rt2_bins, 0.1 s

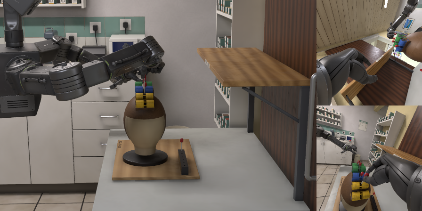R 474 -216 352, -17 57 -81, 68 66 32, 2, tips 13 28 105, 13 50 105, 5 37 59, -8 34 53, -18 33 47. L 576 186 266, 52 -78 -35, 11 47 -87, 21, tips 12 -16 105, 12 -62 105, 6 -37 62, -8 -34 56, -18 -33 50. Camera 17 -1945 661, 27 93 -23, 96 -28 0

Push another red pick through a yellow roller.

0 128 130 126 125 128 128 255 128 128 128 128 128 128 128 128 128 128 128 128 128 128 128 128 128 128 128 128 128 189 128 128 128 128 128 128 128 128 128 128 128 128 128 128 128
